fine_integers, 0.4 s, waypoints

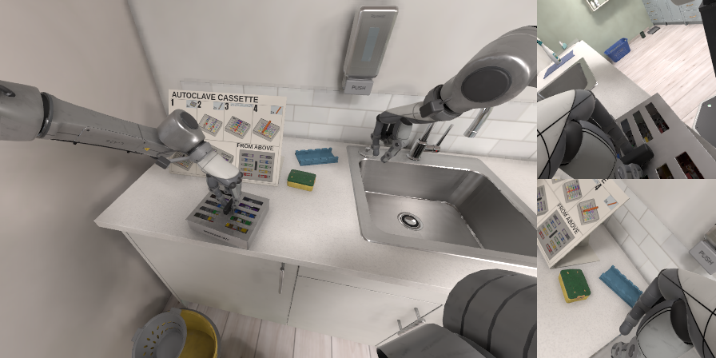R 449 -422 210, 0 0 -100, 100 0 0, 3, tips 16 37 134, 17 65 135, 7 47 80, -11 44 71. L 538 -39 63, -8 -2 -100, 61 79 -6, 4, tips 16 -36 134, 17 -65 135, 7 -48 68, -11 -47 60. Base. Head -18 41. Camera 136 -28 490, 72 -23 -65, -30 -95 0
44900,-42209,21028,-22162,-22219,-9,310,1624,3659,13424,1678,6512,13522,713,4666,7968,-1101,4359,7082,53842,-3850,6333,-9969,-29067,659,429,1620,-3612,13389,1705,-6480,13495,720,-4842,6834,-1103,-4659,6032,0,0,0,-3089,7096

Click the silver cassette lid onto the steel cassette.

44876,-42198,21034,-22165,-22223,-4,250,1582,3718,13428,1657,6531,13536,707,4647,7930,-1099,4362,7016,53002,-2833,11985,-9971,-29070,664,1277,1533,-3007,13410,1621,-7099,13537,626,-4679,7772,-1097,-4341,7081,0,-4,-3,-3075,7094
